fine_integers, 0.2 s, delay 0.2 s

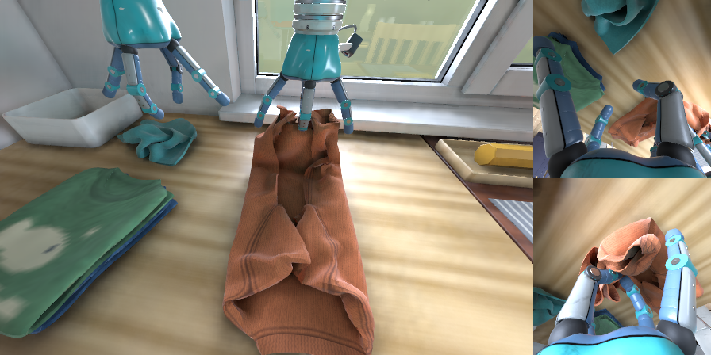R 462 -61 107, -1 1 -100, -99 14 1, 0, tips 0 -8 121, 76 0 122, 0 5 118, -75 0 122. L 461 156 144, 0 0 -100, 99 -14 0, 44, tips 0 29 123, 95 0 109, 0 -28 123, -93 0 111. Base. Head 0 42. Camera 161 0 258, 74 0 -67, 0 -100 0
46220,-6052,10687,20578,-23729,-136,0,0,-831,12060,7558,0,12219,0,454,11806,-7543,0,12204,46071,15568,14434,-23752,-20526,7,4371,0,2865,12331,9535,0,10939,0,-2846,12327,-9292,0,11147,0,0,0,16,7339

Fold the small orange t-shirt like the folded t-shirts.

45492,-5912,10885,20560,-23706,-165,0,0,1632,9995,7548,0,12226,0,-2504,8955,-7533,0,12211,46074,15566,14429,-23760,-20535,-8,4382,0,2801,12328,9676,0,10848,0,-2811,12319,-9631,0,10820,-27,0,0,-1,7344
